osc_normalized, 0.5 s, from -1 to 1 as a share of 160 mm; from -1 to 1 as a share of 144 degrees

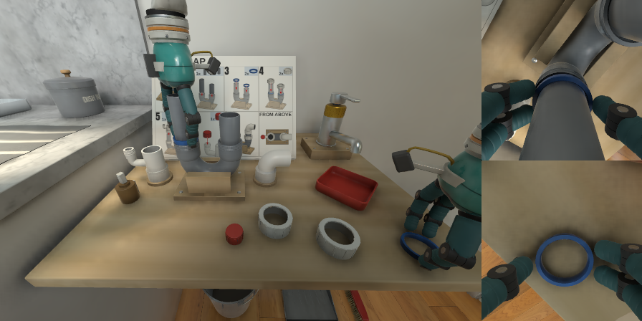R 358 -274 21, 0 0 -100, 82 -57 0, 49, tips 0 -32 144, 12 34 146, -12 34 146. L 513 113 131, -1 1 -100, -82 -57 0, 45, tips 0 33 145, 12 -29 146, -12 -29 146. Base. Head 1 31. Camera 198 1 256, 86 1 -51, 1 -100 0

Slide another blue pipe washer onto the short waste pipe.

[0.000, 0.000, -0.036, 0.000, 0.000, 0.000, 0.03, 0.000, -0.119, 0.025, 0.000, 0.082, 0.011, 0.000, 0.097, 0.013, 0.000, 0.000, 0.000, 0.000, 0.000, 0.000, -0.23, 0.000, 0.084, 0.000, 0.000, -0.095, 0.000, 0.000, -0.102, 0.000, 0.000, 0.000, 0.000, 0.000, 0.000]
